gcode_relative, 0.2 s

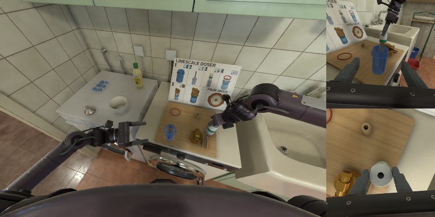R 440 -279 108, 29 6 -96, 18 -98 0, 47. L 375 94 133, 21 -97 -14, -98 -22 0, 85. Base. Camera 130 1 621, 63 1 -78, 1 -100 0

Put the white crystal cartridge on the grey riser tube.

T1 G91 G1 X-0.7 Y0.7 Z11.7 A0.0 B0.0 C0.0 S37.3
